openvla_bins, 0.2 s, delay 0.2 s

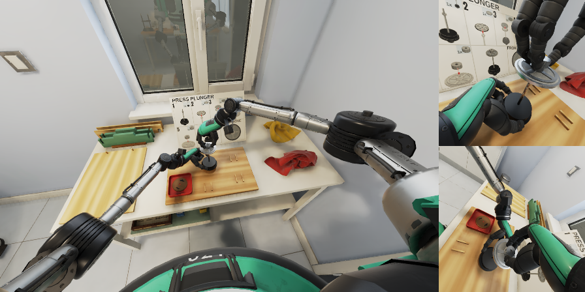R -49 -5 648, 1 67 74, -100 -4 6, 17, tips 15 32 124, 24 63 125, 6 63 125, -10 40 61, -21 40 55. L -63 81 746, 76 50 43, -11 74 -67, 41, tips 16 -8 124, 16 -83 125, 6 -45 63, -10 -43 56, -22 -41 51. Base. Head -9 47. Camera 1433, 0 -67 -74

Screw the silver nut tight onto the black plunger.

128 128 128 128 167 171 5 128 128 128 128 128 128 128 128 128 128 128 127 128 129 127 128 128 128 128 128 128 67 128 128 128 128 128 128 128 128 128 128 128 128 128 128 128 128 128 128 128 128
